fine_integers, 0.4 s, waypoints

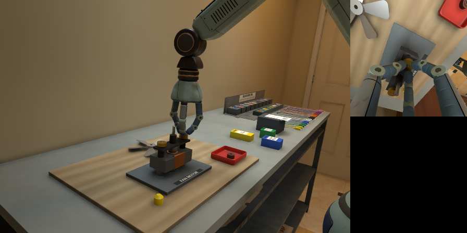R 468 93 135, 0 -1 -100, -100 6 0, 14, tips 0 -15 147, 13 7 147, -13 8 147. Base. Camera 44 697 353, 59 -77 -24, -78 -62 7
46830,9322,13517,21476,-22861,79,1353,0,-1474,14709,1255,734,14661,-1295,762,14685,0,0,0

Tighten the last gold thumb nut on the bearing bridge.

46868,9291,12776,15198,-27462,107,1375,0,-1533,14698,1271,734,14659,-1303,775,14684,5,0,-1
